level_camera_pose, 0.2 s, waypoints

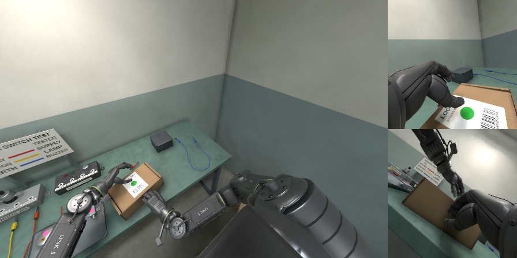R -216 638 245, -63 64 44, -49 -77 41, 15, tips 13 26 105, 18 53 105, 3 53 105, -10 53 102, -23 55 92. L -305 559 342, 54 68 49, 15 50 -85, 48, tips 12 -9 104, 17 -69 106, 3 -69 105, -11 -70 102, -23 -71 92. Base. Camera 1504, 0 64 77, 100 0 0
R446660311437564544451423541015t500500500i500500500m500500500r500500500l500500500 L424640335554568549515550415048t500500500i500500500m500500500r500500500l500500500 B500500500

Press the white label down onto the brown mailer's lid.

Rt500501500m501500500 L417642338554568549515550415048
